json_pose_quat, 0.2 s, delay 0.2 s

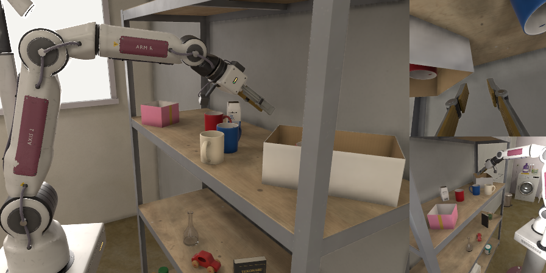R 658 142 1272, 77 22 -60, -28 96 0, 40. Camera 398 -757 1460, 9 95 -29, 100 -10 -1
{"arm": {"position": [0.658, 0.142, 1.272], "rotation": [0.445, -0.125, 0.885, 0.061], "gripper": 0.040}}

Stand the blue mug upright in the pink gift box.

{"arm": {"position": [0.589, 0.223, 1.250], "rotation": [0.429, -0.128, 0.892, 0.063]}}
